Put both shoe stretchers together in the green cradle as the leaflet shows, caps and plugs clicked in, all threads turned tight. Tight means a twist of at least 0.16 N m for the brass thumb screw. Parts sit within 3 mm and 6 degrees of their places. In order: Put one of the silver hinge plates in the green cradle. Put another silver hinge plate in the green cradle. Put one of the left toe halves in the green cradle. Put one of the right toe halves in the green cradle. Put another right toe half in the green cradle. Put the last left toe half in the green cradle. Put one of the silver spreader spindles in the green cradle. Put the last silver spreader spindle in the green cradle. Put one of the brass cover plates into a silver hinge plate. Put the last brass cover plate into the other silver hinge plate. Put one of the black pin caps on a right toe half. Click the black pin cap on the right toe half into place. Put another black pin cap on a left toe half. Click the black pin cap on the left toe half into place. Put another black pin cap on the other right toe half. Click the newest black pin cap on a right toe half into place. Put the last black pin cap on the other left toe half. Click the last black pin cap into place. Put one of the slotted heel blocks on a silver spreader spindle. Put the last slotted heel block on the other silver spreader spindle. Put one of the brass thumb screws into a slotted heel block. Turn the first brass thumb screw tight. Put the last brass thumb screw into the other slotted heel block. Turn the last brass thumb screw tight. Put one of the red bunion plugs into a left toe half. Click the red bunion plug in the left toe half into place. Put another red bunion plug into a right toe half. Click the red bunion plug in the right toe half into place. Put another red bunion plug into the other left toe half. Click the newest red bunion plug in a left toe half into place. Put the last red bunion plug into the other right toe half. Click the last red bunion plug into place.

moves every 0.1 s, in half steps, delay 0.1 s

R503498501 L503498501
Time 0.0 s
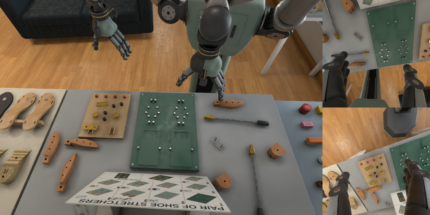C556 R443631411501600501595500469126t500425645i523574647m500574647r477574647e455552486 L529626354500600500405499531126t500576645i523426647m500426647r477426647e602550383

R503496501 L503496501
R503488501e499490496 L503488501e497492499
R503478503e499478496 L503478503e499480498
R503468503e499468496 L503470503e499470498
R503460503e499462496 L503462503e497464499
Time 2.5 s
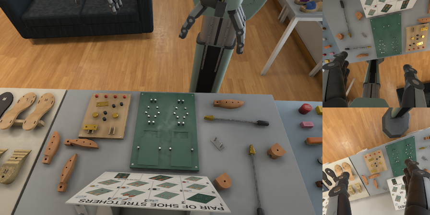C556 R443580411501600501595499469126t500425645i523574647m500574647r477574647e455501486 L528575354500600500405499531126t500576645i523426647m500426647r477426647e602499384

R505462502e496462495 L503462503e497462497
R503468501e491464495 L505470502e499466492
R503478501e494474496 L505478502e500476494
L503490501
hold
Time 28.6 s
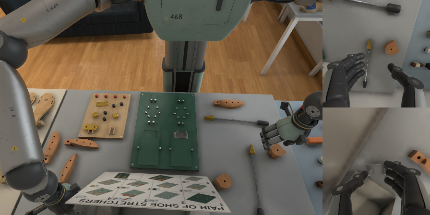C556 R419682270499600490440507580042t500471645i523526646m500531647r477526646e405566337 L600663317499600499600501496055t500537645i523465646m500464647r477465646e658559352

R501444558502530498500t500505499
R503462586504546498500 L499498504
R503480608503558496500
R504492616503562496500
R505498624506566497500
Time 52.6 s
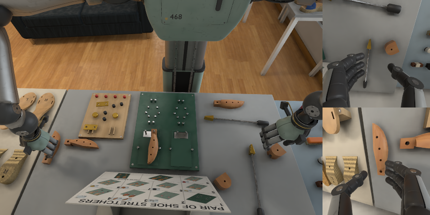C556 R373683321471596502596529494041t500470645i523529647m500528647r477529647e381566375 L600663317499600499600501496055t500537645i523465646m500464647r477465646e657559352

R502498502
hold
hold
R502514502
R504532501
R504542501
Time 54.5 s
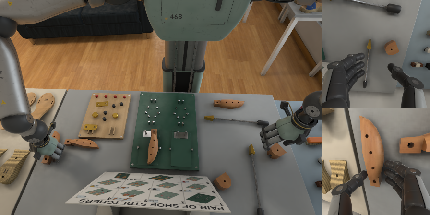C556 R374695321471596502596529494037t500471645i523527647m500526647r477527647e383571369 L600663317499600499600501496055t500537645i523465646m500464647r477465646e657559352

Rt500505500i500495500m500494500r500495500
Rt500506500i500495500m500494500r500495500
Rt500506500i500494500m500494500r500494500
Rt500501500i500499500m500494500r500494500
Rm500494500r500494500
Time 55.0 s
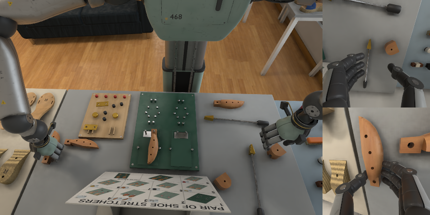C556 R374695321471596502596529494023t500477646i523522647m500518647r477519647e383571369 L600663317499600499600501496055t500537645i523465646m500464647r477465646e657559352

Rm500499499r500494499
Rr500494499
Rm500500499r500495500
Rt500503499i500499500m500499500r500501500
Rt500514495i500493498m500494498r500496498
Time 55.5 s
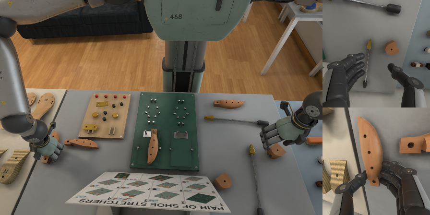C556 R374695321471596502596529494024t500475646i523522647m500517646r477514647e383571369 L600663317499600499600501496055t500537645i523465646m500464647r477465646e657559352

Rt500525490i500487496m500488496r500490496
Rt500531485i500483494m500484494r500484493
Rt500528487i500483494m500484494
R500490502t500522491i500485495m500486495r500486495
R500474502t500518493i500487496m500487496r500488496
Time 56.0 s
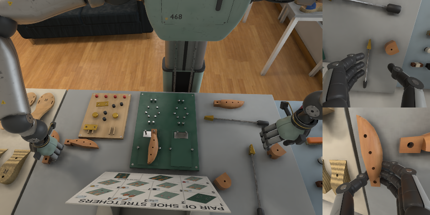C556 R374695321471596502596529494018t500480644i523521647m500516646r477514646e383571370 L600663317499600499600501496055t500537645i523465646m500464647r477465646e657559352

R502458502r500488495
R504444503500498500500m500487495
R513434504502490498500t500521491i500486495m500486494r500486494
R525432507508480497500t500524489i500484494m500484493r500485493
R546436511511462495500t500527488i500483494m500483493r500483493
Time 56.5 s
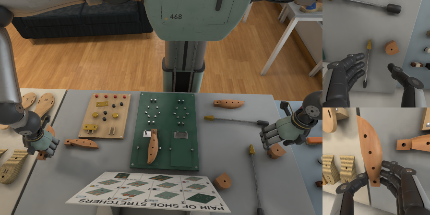C556 R377680321472596501596527503018t500480644i523520647m500515647r477514646e380566377 L600663317499600499600501496055t500537645i523465646m500464647r477465646e657559352

R568450514515442490500
R583466516519430488500
R589484517519424488500
R589494517517422488500
R589498519515422488500
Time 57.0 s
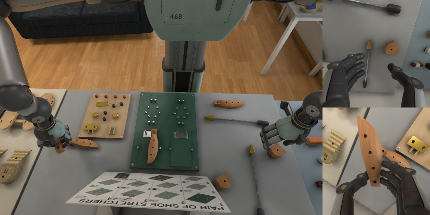C556 R398672325482598501575513564018t500480644i523520647m500515646r477513646e380564379 L600663317499600499600501496055t500537645i523465646m500464647r477465646e657559352

R591500519512422486500
R589500519510422487500e507496475
R591498519508420487500
R589498517506422487500
R589500519504422487500
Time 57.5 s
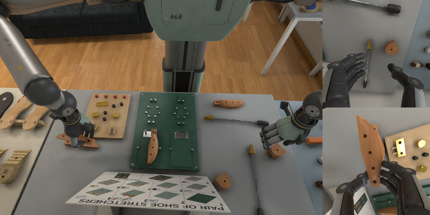C556 R423672330494600501511500599018t500480644i523520647m500515646r477513646e381564373 L600663317499600499600501496055t500537645i523465646m500464647r477465646e657559352

R589498517503420488500
R589498517501420488500
R589500519498420486500e519500459
R589500519496420486500
R589498517495422489500
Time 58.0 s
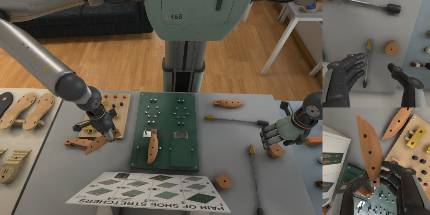C556 R448672334506600500438504579018t500480644i523520647m500515646r477513646e386565363 L600663317499600499600501496055t500537645i523465646m500464647r477465646e657559352

R589498519495420489500
R589498517492422487500
R585506518490426487500
R577516519489432489500e533518454
R556526513491450491500t500526488m500482492r500483492e530520464
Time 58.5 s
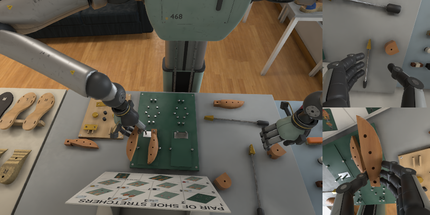C556 R472674339517599500403517517018t500480644i523520647m500515646r477513646e394569349 L600663317499600499600501496055t500537645i523465646m500464647r477465646e657559352

R525532507495476495500
R504524503498492498500
R499510504
hold
hold
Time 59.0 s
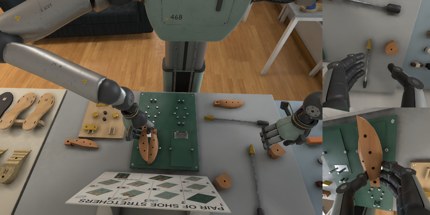C556 R476679339519598500402519505018t500480644i523520647m500515646r477513646e397573347 L600663317499600499600501496055t500537645i523465646m500464647r477465646e657559352

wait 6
R498500502
hold
hold
Rt500525489i500483493
hold
R498500502
R498504502498504502500
R499510504497506504500
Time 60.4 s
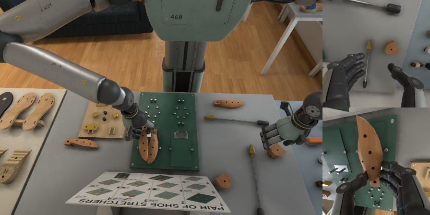C556 R475679339519598500402519506018t500480644i523520646m500515646r477513646e397573347 L600663317499600499600501496055t500537645i523465646m500464647r477465646e657559352

R499514504
R499514504
R498508502
hold
hold
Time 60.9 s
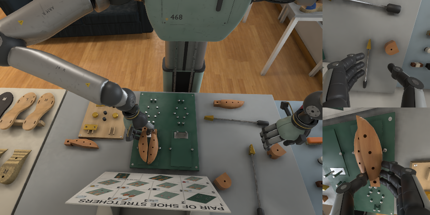C556 R475683340517599498402517508018t500480644i523520646m500515646r477513646e398575346 L600663317499600499600501496055t500537645i523465646m500464647r477465646e657559352

hold
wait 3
R500512502
R500528502
R500532502
R498530502
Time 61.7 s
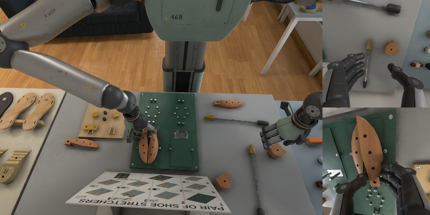C556 R475688340517599498402517508018t500480644i523520646m500515646r477513646e399578346 L600663317499600499600501496055t500537645i523465646m500464647r477465646e657559352

R498516502
hold
R500500502
R500500502
hold
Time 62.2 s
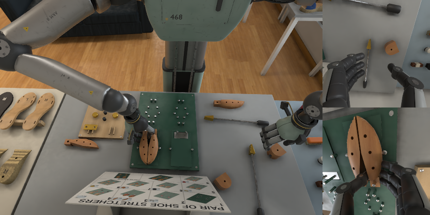C556 R475690340517599498402517508018t500480644i523520646m500515646r477513646e399579346 L600663317499600499600501496055t500537645i523465646m500464647r477465646e657559352

Rt500525490m500481491r500483492
Rt500513496i500491497m500490496r500491496
Rt500501500i500500501m500500501r500500501
Rt500500499i500501500m500501500r500501500
R498500502t500500499m500501500r500501500
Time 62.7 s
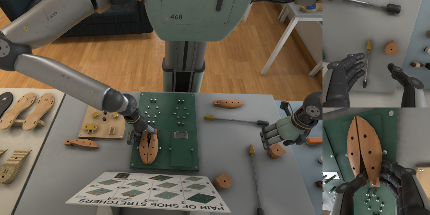C556 R475690340517598498402517508021t500478645i523521647m500516647r477514647e399579346 L600663317499600499600501496055t500537645i523465646m500464647r477465646e657559352

R496500502500500502500t500500499i500501499m500501499r500501499
R496500502t500499500
R496500502t500499500i500502500m500502500r500502500
Ri500501500r500501500
Rm500501500
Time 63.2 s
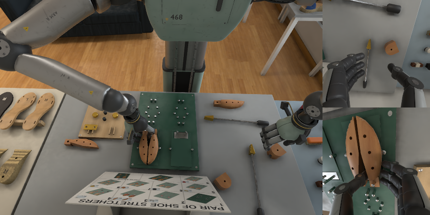C556 R475690340516599498402516508025t500476644i523523646m500518646r477516646e399579346 L600663317499600499600501496055t500537645i523465646m500464647r477465646e657559352

Ri500499500
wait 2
R498488502
R498474502t500501499
R498462502
R500452502t500502499
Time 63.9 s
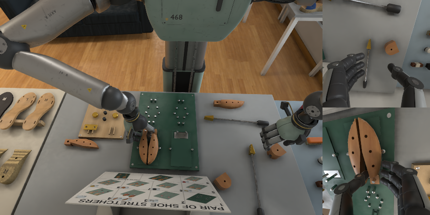C556 R474685340516599498402516508025t500476644i523522646m500518646r477516646e398577347 L600663317499600499600501496055t500537645i523465646m500464647r477465646e657559352

R500458502t500501500m500501500r500502500e494472497
R500472500t500500501m500504500r500506500e499478494
R500486502t500500501
R498496502
hold
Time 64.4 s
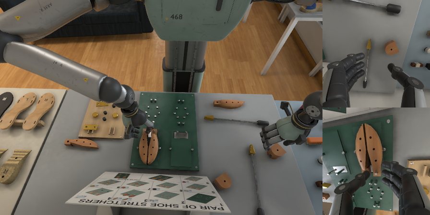C556 R474679340516599499402516508028t500476644i523522646m500522646r477521646e397572346 L600663317499600499600501496055t500537645i523465646m500464647r477465646e657559352

hold
B500499500
B496494500
B490483500
B482471500
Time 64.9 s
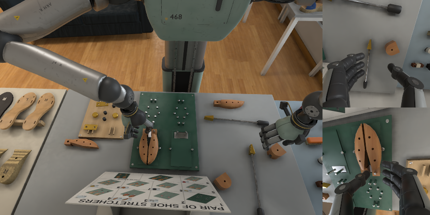C556 R472679341516599499402516508028t500476645i523522646m500522646r477522646e394572349 L598664319498600500600502496055t500537645i523465646m500464647r477465646e654559354

B476461500
B472453499
B470449499
B468448500
B470451500
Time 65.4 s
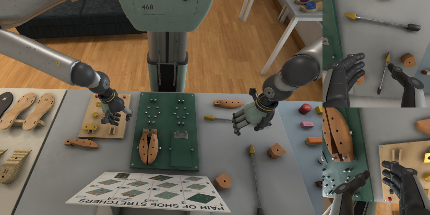C556 R446679359516599498402517508028t500476645i523522646m500522646r477522646e369572365 L572663336499600499600501495055t500537645i523465646m500464647r477465646e630559370

R506498499500500500500 B473456500
B478465500
B484475500
B492486500
hold
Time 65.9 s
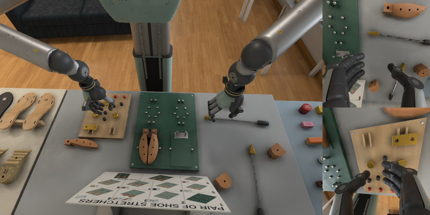C556 R429679371517599498402517508028t500476645i523522646m500522646r477522646e353573377 L555663348499600499600501495055t500537645i523465646m500464647r477465646e613559381

hold
hold
hold
hold
hold
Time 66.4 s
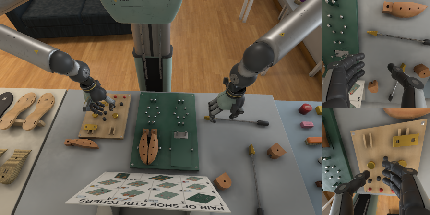C556 R431679370516599499402516508028t500476645i523522646m500522646r477522646e353572377 L556663347499600499600501495055t500537645i523465646m500464647r477465646e614559381

hold
hold
hold
hold
L503502512500510500500t500497500i500503501m500504500r500503501
